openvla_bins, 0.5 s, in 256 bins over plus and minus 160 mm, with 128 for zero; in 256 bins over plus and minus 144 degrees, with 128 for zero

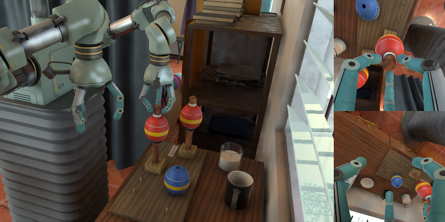R -182 12 721, -5 90 44, 30 -41 86, 96, tips 0 -56 146, 48 28 146, -49 28 147. L -30 -12 960, -5 90 44, -89 16 -43, 34, tips 0 25 146, 21 -13 146, -21 -12 146. Base. Camera 1570, 5 -90 -44

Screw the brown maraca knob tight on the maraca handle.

128 128 128 128 128 128 173 128 128 128 128 128 128 128 128 128 128 128 128 131 81 105 63 128 128 128 129 128 128 128 128 128 128 128 128
